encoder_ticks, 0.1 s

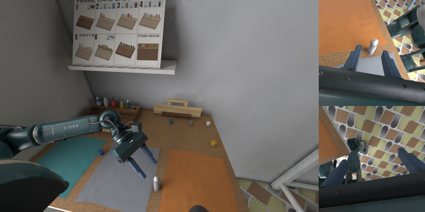R joints 97 96 -75 138 -73 105 -136, 255 -352 180, 0 1 -100, 0 -100 -1, 110. L joints 47 69 -57 130 -64 64 -61, 282 123 98, -24 -73 -64, -95 32 0, 45. Torso joints 324. Base. Head 18 33. Camera 114 27 472, 80 26 -55, 31 -95 0
3157,3141,1198,3617,1219,3247,503,110,2583,2834,1401,3530,1323,2780,1352,45,324,0,0,2048,2253,2424

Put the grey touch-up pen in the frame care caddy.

3157,3141,1198,3617,1219,3247,502,110,2565,2796,1372,3542,1264,2758,1370,45,324,0,0,2048,2252,2425
